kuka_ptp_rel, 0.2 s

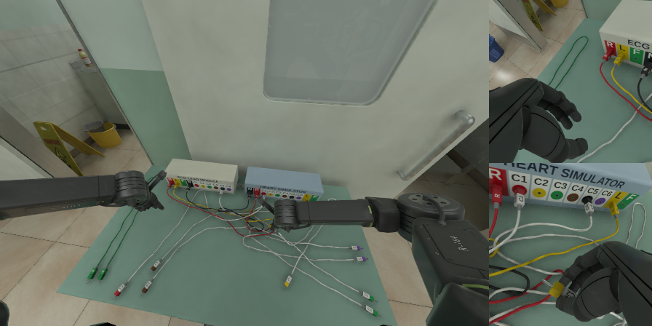R joints 64 40 -102 116 -138 81 -42, 401 -111 76, -14 36 -92, 62 -69 -36, 8, tips 12 30 104, 20 50 105, 5 50 105, -8 36 47, -18 35 43. L joints 107 67 -134 124 -126 68 -49, 433 309 172, 1 -30 -95, -48 -84 26, 19, tips 12 -23 104, 20 -55 105, 5 -55 105, -8 -34 55, -18 -32 50. Torso joints 802. Base. Camera 135 1 694, 70 0 -71, 1 -100 0

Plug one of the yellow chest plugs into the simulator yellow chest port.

R: PTP_REL {A1 4.68, A2 -2.82, A3 -4.44, A4 -2.63, A5 4.47, A6 -0.44, A7 9.30}
R: GRIP(0.0)
L: PTP_REL {A1 0.13, A2 0.07, A3 0.03, A4 0.10, A5 0.09, A6 0.11, A7 -0.07}
L: GRIP(19.2)
